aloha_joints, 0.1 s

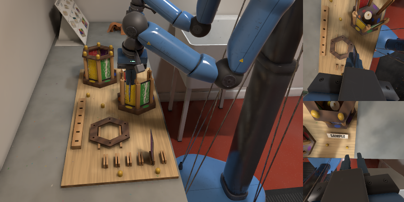R joints 30 3 117 0 -110 -45, 425 -407 222, 14 -8 -99, 25 -96 11, 23. L joints -14 8 113 13 -114 -70, 469 70 238, 5 -23 -97, -100 -1 -5, 6. Torso joints 816. Base. Camera 521 884 726, -13 -81 -58, -99 13 4
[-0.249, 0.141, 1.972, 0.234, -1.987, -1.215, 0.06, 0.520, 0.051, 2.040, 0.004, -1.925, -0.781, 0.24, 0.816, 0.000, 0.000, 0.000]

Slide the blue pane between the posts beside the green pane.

[-0.399, 0.126, 2.030, 0.230, -1.984, -1.064, 0.00, 0.521, 0.051, 2.039, 0.005, -1.925, -0.782, 0.24, 0.816, 0.000, 0.000, 0.000]
